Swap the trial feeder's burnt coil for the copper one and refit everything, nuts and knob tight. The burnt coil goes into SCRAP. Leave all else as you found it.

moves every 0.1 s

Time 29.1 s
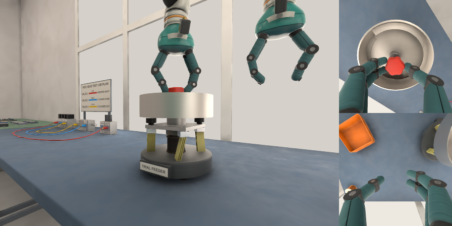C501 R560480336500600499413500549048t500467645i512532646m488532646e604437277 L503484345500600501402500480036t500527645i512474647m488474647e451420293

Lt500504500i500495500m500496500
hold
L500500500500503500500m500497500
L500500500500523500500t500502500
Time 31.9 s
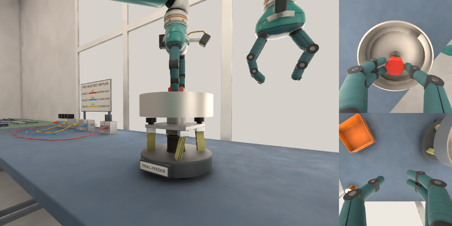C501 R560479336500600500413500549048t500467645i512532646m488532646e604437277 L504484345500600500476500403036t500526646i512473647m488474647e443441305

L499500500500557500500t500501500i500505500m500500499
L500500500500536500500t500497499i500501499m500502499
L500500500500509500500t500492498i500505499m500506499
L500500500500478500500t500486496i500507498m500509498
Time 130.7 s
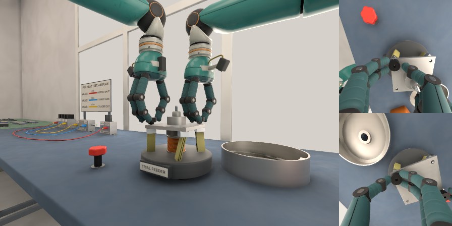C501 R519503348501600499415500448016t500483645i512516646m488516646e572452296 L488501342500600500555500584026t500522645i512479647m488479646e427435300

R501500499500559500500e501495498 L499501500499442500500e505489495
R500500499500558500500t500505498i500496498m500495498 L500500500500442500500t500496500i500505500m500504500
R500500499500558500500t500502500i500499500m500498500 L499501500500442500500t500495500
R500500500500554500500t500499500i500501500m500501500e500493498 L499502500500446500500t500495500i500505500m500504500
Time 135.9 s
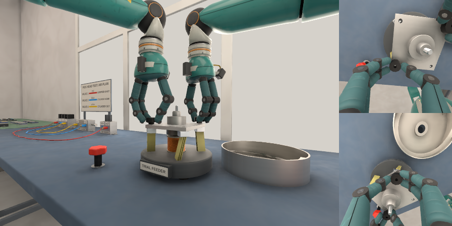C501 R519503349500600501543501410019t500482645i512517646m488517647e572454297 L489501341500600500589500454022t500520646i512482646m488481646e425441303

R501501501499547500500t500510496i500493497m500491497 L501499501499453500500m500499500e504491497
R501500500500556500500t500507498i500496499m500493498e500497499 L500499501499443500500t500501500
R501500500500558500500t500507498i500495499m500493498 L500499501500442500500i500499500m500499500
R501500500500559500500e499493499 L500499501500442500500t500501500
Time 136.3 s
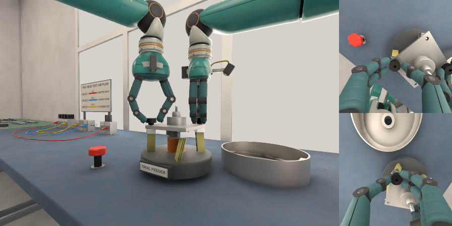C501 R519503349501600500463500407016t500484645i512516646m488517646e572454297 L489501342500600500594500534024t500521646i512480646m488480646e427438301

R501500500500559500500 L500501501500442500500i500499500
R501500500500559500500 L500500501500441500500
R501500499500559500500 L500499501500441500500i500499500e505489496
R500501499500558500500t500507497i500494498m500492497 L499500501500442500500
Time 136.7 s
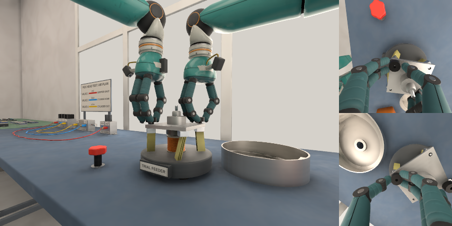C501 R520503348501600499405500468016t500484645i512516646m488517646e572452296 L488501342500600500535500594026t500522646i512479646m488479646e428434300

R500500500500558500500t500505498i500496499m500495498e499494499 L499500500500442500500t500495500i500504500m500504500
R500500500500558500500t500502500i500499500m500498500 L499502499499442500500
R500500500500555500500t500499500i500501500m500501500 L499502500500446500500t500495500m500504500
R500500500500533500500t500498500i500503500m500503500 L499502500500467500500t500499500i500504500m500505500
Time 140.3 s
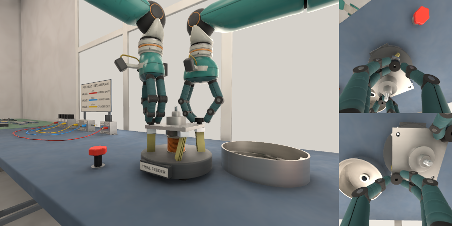C501 R520503348500600499412500547020t500481645i512518646m488519646e572449296 L488502342500600500456500590019t500519645i512483646m488483646e430430298

R500499501500476500500 L501501500500524500500t500500501i500501500m500501500
R500499501500453500500m500500499 L501500501500547500500t500496499i500503499m500502499
R500499501500443500500e499502501 L501501501500557500500t500493497i500507498m500504498e497509504
R500500501500442500500 L500500500500558500500t500492496
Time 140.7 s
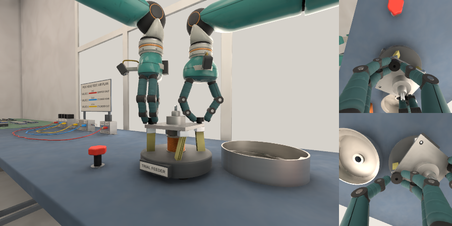C501 R520503348500600499400500493022t500481645i512520646m488519645e572451296 L489501342500600500511500599017t500518645i512482646m488484646e429433299

R500499500500442500500 L500500500500558500500t500492497i500508498m500506498
R500500501500441500500m500500501e499503501 L501500500500558500500
R499501501501441499500t500499500 L500499500501558500500
R499500501501442500500 L500499499501559500500t500492497i500509497m500507498
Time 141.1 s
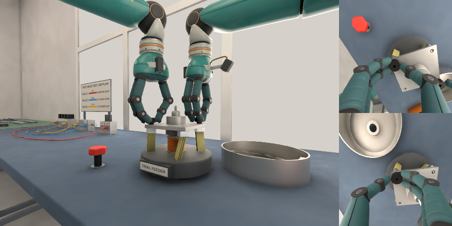C501 R519502349501600500449501414022t500481645i512520646m488519646e572452296 L489502342500600500588500548016t500517645i512483646m488485646e427437301

R499500500500442500500 L500500500500559500500t500490496i500510497e497507502
R499500500500441500500t500503501i500497501m500497501e499501501 L500500500500559500500t500492497i500507497m500506498
R499502500500441499500i500496500m500501500 L500499500501558500500t500497499i500502499m500502499
R499502500500446499500t500504500i500496500 L500499500501554500500t500501500i500499500m500499500
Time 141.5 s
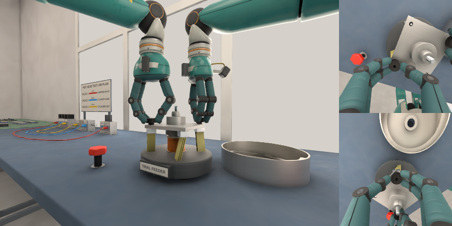C501 R519502349501600500522500403020t500482646i512519647m488518647e572454297 L489502341499600500597501475016t500517645i512483646m488485646e426440302

R500503500500468500500t500502499i500498499m500498499 L500499500500533500500t500502500i500497500m500497500
R500501500500494501500t500506497i500496498m500493498 L501499501500506500500t500503500i500497500m500497500
R501501500500524500500t500511495i500492497m500489497 L501498501500475499500
R501500500500546500500t500511495e499496500 L501498500499453499500m500498500
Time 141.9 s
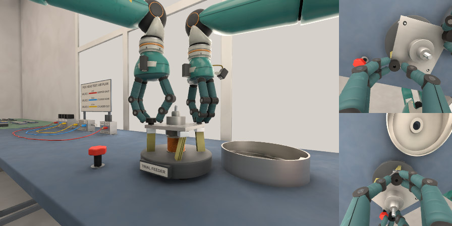C501 R519503349501600500526500403016t500484645i512516646m488518646e572455297 L489501341500600500596500471023t500521645i512480646m488481646e425441302

R501500500500556500500t500509497m500491498 L500499500499444500500e504490497
R501499500500559500500t500507498i500496499m500493499 L500500501500442500500i500499500
R501499500500559500500m500493498 L500500501500442500500t500501500m500499500
R501500500500559500500e500495499 L499501501499441500500m500499500e503491496
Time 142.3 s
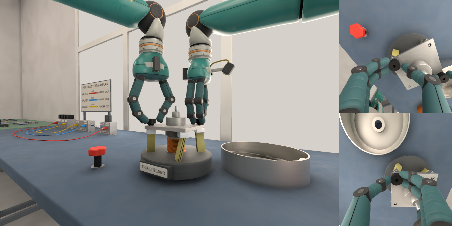C501 R519504348501600500444500417016t500484645i512516646m488518647e572454297 L489501342500600500585500553024t500521645i512480646m488480646e427438301

R501500500500558500500 L500500501500442500500
R500500500500558500500i500495498 L500500500500442500500
R500500500500559500500t500509496i500494498m500492497e500496499 L499500500500442500500
R500500500500559500500t500507497i500495498m500493498 L499500501499442500500t500497500i500503500m500503500e506488495
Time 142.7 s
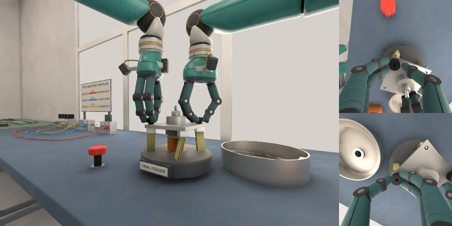C501 R520503348501600499401500488016t500484645i512516646m488517646e572451296 L488501342500600500515500599025t500522645i512479646m488479646e428433300

R500499500500559500500t500502499i500498499m500498499 L499501500499442500500t500496500i500504500m500504500
R500499500500555500500t500499500i500501500m500501500 L499501500500445500500
R500499501501533500500t500498500i500503500m500503500 L499503500500467500500t500496500i500504500m500504500
R500499501501506500500t500497500i500504500m500504500 L500501500500494500500t500498500i500501500m500501500
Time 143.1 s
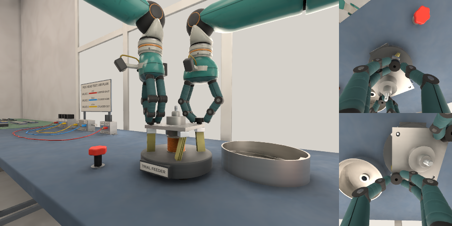C501 R520503348500600500412500547020t500481645i512518646m488519646e572450296 L488501342500600500456500590018t500518645i512483646m488483646e430430298

R501499501500475500500m500503500e499498500 L501500500500525500500t500494498i500504499m500504499
R501499501500453500500 L501501500500547500500t500490496i500507497m500507497
R500499501500443500500t500499500 L501501500500556500500t500492497i500505498m500505498
R500500500500442500500t500499500 L501500500500558500500t500492497i500507498m500506498
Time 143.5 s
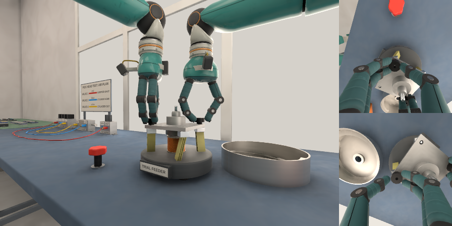C501 R520503348500600500402500482025t500480645i512521646m488521646e572451296 L489502342500600500521500598016t500517645i512484646m488484646e428433299

R499500501500442500500e498502501 L501500500500559500500e497508503
R499500501500442499500t500499500 L501500500501558500500t500491497
R499499500500441499500 L501500499501558500500t500492497
R500500500500441500500t500499500i500501500 L501500499500559500500
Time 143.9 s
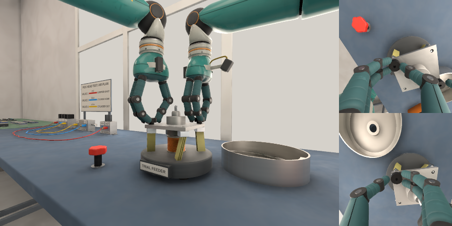C501 R519502349501600500450500414026t500479645i512520646m488521646e572452297 L489502342500600500588500548016t500517645i512484646m488484646e427437301

R500501501500442500500e501503500 L500500499500558500500
R499501500500442500500t500503500i500497500m500496500 L500500499500558500500t500494498i500505499m500504499
R498501500500442500500t500504500 L500500499500559500500t500498500i500502500m500502500e498506502
R499503500500446500500m500495500 L500500499500555500500t500501500i500499500m500499500
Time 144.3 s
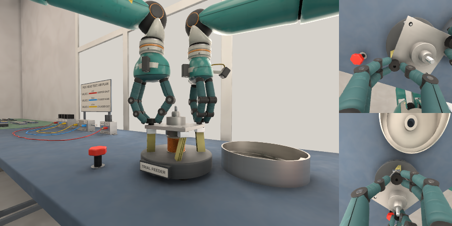C501 R519503349500600500532500405021t500481645i512519646m488519646e572455297 L489502341499600500593500464017t500517645i512483647m488484646e426441302

R500501500500465500500t500504500i500496500m500495500 L500500500500534500500t500502500i500498500m500498500
Rm500501500 L500500500500512500500t500503500i500497500m500497500
Rt500503499i500498500m500498499
Rt500508497i500495499m500494498 Lm500498500
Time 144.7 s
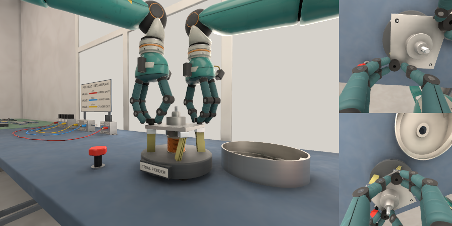C501 R519503349500600500551500414018t500483645i512517646m488518646e572455297 L489502341499600500584500446022t500520645i512480647m488481646e426442303

R501501501500504500500t500514494i500490496m500488496 L500500500500496500500
R501501501500525500500t500525487i500481492m500479492e500495499 L500499501500475500500t500501500i500499500m500499500
R502500501500548500500t500534479i500474487m500472486 L501498501500453500500m500499500
R502500500500559500500t500533479i500474487m500472486 L501498501500442500500t500502500m500499500e503489496
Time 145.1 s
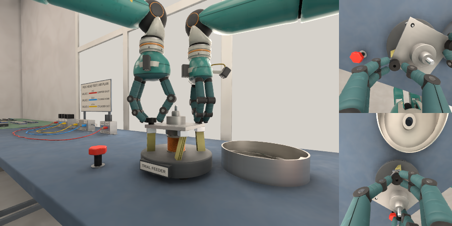C501 R519503349500600500507500400014t500485644i512515645m488516646e572454297 L489501341500600500599500490024t500521645i512480647m488480646e426441302

R502500500500560500500t500534479i500473487m500471486 L500499501500440500500i500499500m500499500
R501499500500561500500t500533479 L500500501500439500500
R501499499500561500500e501496499 L500501501500439500500
R501499499500561500500t500530482i500476488m500473487 L500500501500439500500e504490496
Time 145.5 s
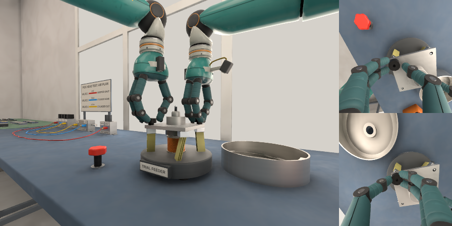C501 R520503348500600499426500432013t500486644i512515645m488516646e572453296 L489501342500600500570500571026t500522645i512479647m488479646e427437301

R500499499500561500500t500527485i500478490m500476489 L499500500500439500500
R500499499500561500500t500524488i500481492m500479491e500494498 L499499500500439500500e504487494
R500499500500558500500 L499500500500442500500
R500499500500547500500t500527485i500478490m500476489 L499500500500454500500
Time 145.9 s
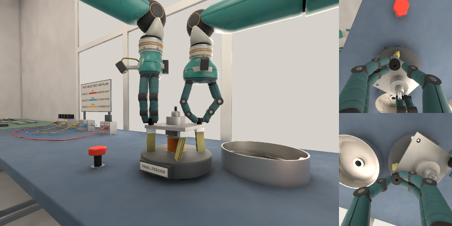C501 R520503348500600499401500511014t500485644i512515646m488516646e572451296 L488501342500600500492500600026t500522645i512479647m488479646e429432299

R500500500500534500500t500531481i500476488m500474487 L499501500500467500500t500496500i500505500m500504500
R500500501500527500500t500534479i500473487m500471486 L500501500500473500500t500495500
R500499501500524500500e499495499 L500502500500476500500i500506500m500505500
R500499501500516500500 L500502500500485500500t500499500i500501500m500501500
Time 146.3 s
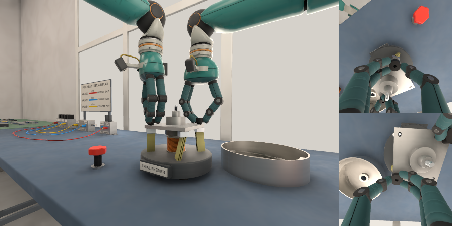C501 R520503348500600499412500547013t500485644i512515646m488515646e573450296 L488501342500600500455500589019t500519646i512483647m488483646e430430298

Lt500489495i500509496m500508497
Lt500479490i500516493m500515494
Lt500476488i500519492m500518493
R500499501t500526486i500480491m500479491 Lt500478490i500517493m500515494
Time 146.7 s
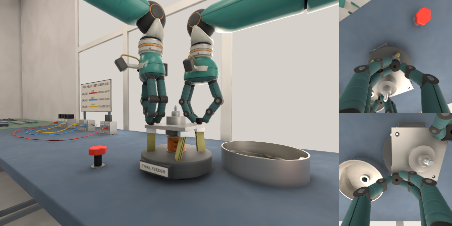C501 R520503348500600499413500549013t500485644i512515646m488515646e573450296 L488502342500600500454500589014t500517644i512485646m488486645e430430298

R500498501t500509496i500493497m500492497 L500500500500501499500t500476488i500519492m500516493
R499496501501498500500t500499500i500501500m500501500 L500500500500502500500m500517493
Rt500498500i500502500m500502500 L500500500500502500500
R500497501500493500500t500498500i500503500m500503500 L500500500500506500500
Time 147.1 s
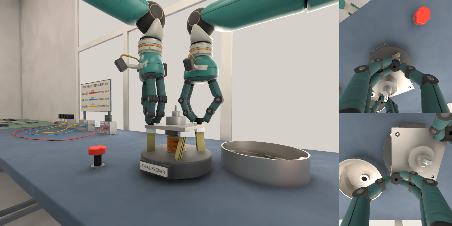C501 R519503348500600500412500547019t500482645i512517646m488517646e573449295 L488502342500600500456500590014t500516644i512485646m488486645e430430298

R500497500500473500500 L500500500500526500500
R500498500500452499500t500499500i500501500 L501500500500548500500e497507503
R500500501500442499500t500500499 L501500500500559500500
R500501501500439500500t500500499e499503501 L501500500500561500500
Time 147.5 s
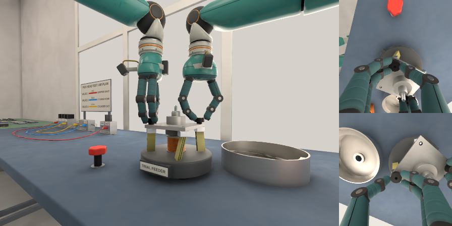C501 R519502348500600499402500479021t500481645i512519646m488519646e572451296 L489502342500600499524500597014t500516644i512485646m488486645e428433299

R500501501500439500500 L501500500500561500500t500473485i500522490m500520491
R500500501500440500500 L501500500501561500500m500519491
R499501500500439499500t500499501i500501500m500501500e499504501 L501499499501561500500t500475487i500521491
R499500500500439500500 L501499499501561500500t500472484i500523489m500521490e496507502
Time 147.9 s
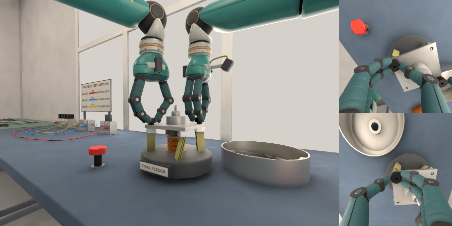C501 R519502348501600500455500411022t500480644i512519646m488519646e572452296 L489501342500600500591501542014t500516644i512485646m488486645e427437301

R500499500500439500500 L500499499500561500500t500477488i500520491m500517492
R500499500500442500500t500499500i500501500m500501500 L500499499500558500500i500519492
R499502500500454500500t500498500 L500499500500545500500
R499500500501468500500t500503500i500497500m500497500 L500499500500531499500
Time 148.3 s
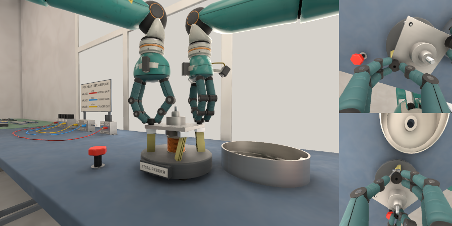C501 R519502349500600500528500404025t500479645i512520646m488520646e572454297 L489502341499600500595501469014t500516644i512485646m488486645e426441303

R499501500500476500500i500496500m500496500 L500499500500525499500t500475487i500521491m500519492e499500500
R500502500500479500500 L500499500500522500500t500472484i500524489m500521490
R500502500500487500500t500501500i500499500m500501500 L500499500500513500500t500469481i500526487m500524488
R500501500500495500500t500510496i500492497m500492497 L500499500500505500500t500467480i500528486m500525487
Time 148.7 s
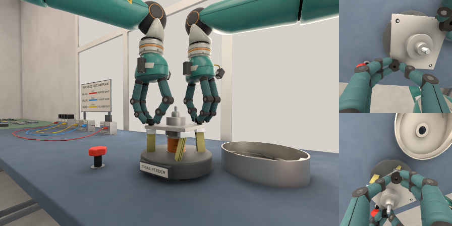C501 R519503348500600500551500414020t500482645i512517646m488518646e572455297 L489502341500600500585500447013t500516644i512485646m488486645e425442303

R500501500t500522489i500483493m500483493
Rt500526487i500480491m500479491 Li500527486
Rt500526486i500480491m500478491 Lt500475486i500521490m500519491
R500500500500501500500t500529483i500477489m500475489 L500499500500499500500t500491497i500507498m500507498
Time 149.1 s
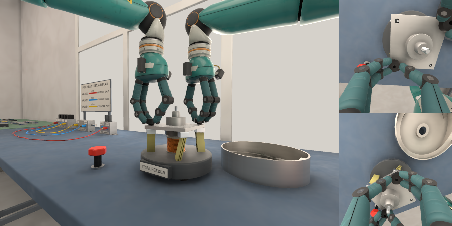C501 R519503348500600500551500414015t500484644i512515645m488516646e572455297 L489502341499600500585500447013t500516644i512485646m488486645e425442303

R500500500500502500500t500532480i500474488m500473487 L500498500500498500500t500501500i500499500m500499500
R500500500500502500500i500474487 L500498500500498500500t500502500i500498500m500498500
R500500500500504500500e500495499 L501499500500496500500t500502500i500498500m500497500
R501500500500516500500m500473487 L501499500500485500500
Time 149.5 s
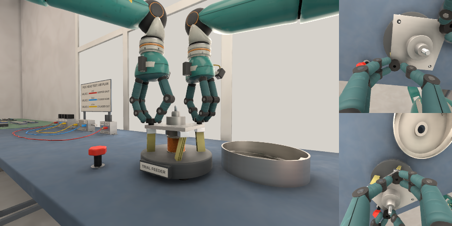C501 R519502349500600500544500410014t500485643i512515645m488516645e572454297 L489501341499600500588501452019t500519644i512482646m488483646e426441303

R501500500500528500500 L500498500500472500500
R501500500500534500500t500528484i500477489m500475488 L500499501500466500500i500500499
R501500499500535500500t500531481i500475487m500473486 L500500501500465500500m500501499
R500500499500535500500 L500500500500465500500t500500499e502492497
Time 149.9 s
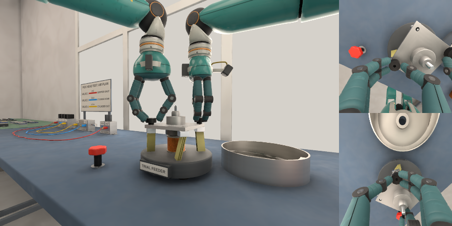C501 R519502349500600500497500400013t500485643i512514645m488516645e572454297 L489501342499600500600501500021t500519645i512482645m488481646e426440302

R500500500500533500500 L500500500500467499500
R500500499500526500500 L500500500500475500500
R499500500500518500500e499495499 L500500500500484500500t500499500m500502500
R499500500500513500500 L500500500500488500500m500501500
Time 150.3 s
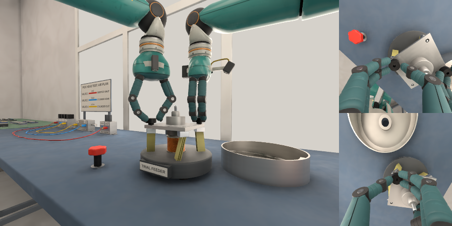C501 R519502349501600500464501407013t500486643i512514645m488517646e572453296 L489501342500600500594500533020t500519644i512482645m488482645e427438301

R499500500500512500500 L500500500500489500500
R499500500500498500500t500529483m500471485 L500500500500502500500i500500501
Rm500472487
L500500500500504500500
